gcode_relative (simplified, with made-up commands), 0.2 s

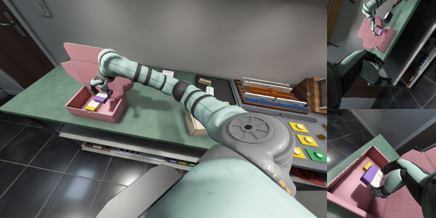R 573 -55 120, 0 0 -100, 78 63 0, 47, tips 12 9 104, 18 68 105, 4 69 105. L 356 368 173, 27 -2 -96, -57 81 -17, 43, tips 12 -11 104, 18 -67 105, 3 -67 105. Base. Head -36 47. Camera 119 -46 514, 45 -41 -79, -59 -80 7

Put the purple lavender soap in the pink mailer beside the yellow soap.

T1 G91 G1 X-0.3 Y0.8 Z-21.9 A0.0 B0.0 C0.0 S32.7
T2 G91 G1 X0.0 Y0.0 Z0.0 A0.0 B0.0 C0.0 S43.7
